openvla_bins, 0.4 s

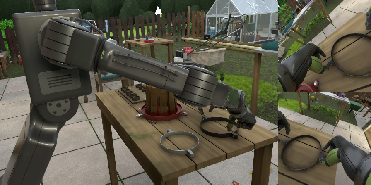R 387 141 980, -9 75 66, 92 -19 35, 18, tips 15 24 125, 15 70 125, 6 44 74, -10 41 66, -21 39 60. L 318 87 1147, 8 94 33, -92 19 -34, 18, tips 15 -23 125, 15 -70 125, 6 -43 74, -10 -40 66, -22 -39 60. Base. Camera 1286, -8 -94 -32

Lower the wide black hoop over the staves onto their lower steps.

128 132 129 128 128 128 49 128 128 128 128 128 128 128 128 128 128 128 128 128 128 128 127 131 128 128 128 128 50 128 128 128 128 128 128 128 128 128 128 128 128 128 128 128 128 128 128
